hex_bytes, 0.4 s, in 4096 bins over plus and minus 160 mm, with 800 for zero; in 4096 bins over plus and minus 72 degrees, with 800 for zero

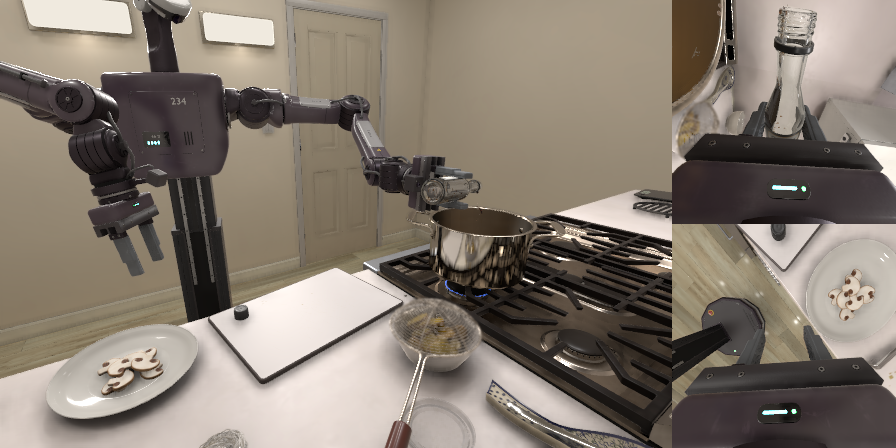R -360 261 577, 20 98 -2, -6 -1 -100, 55. L 229 143 608, 45 -3 -89, 7 -100 7, 45. Camera 384, -1 32 95, 100 2 0

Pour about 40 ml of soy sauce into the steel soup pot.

8008008008008008007F58047F48008647FF950AD0
